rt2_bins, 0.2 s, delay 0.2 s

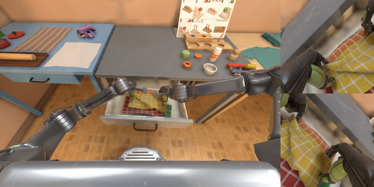R 443 -144 754, -6 0 -100, 99 11 -6, 54, tips 15 12 125, 24 81 126, 6 82 125, -10 40 66, -22 39 59. L 481 45 753, -3 0 -100, -98 19 3, 26, tips 15 -18 125, 15 -75 125, 6 -44 74, -10 -41 66, -21 -39 59. Base. Head 0 54. Camera 95 -1 1308, 58 0 -81, 0 -100 0

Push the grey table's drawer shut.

0 129 128 128 128 128 128 65 128 121 128 128 136 128 128 135 128 128 128 128 128 128 128 128 128 128 128 128 128 149 128 137 128 128 120 128 128 128 128 128 128 128 128 128 128 128 128 128 128 128
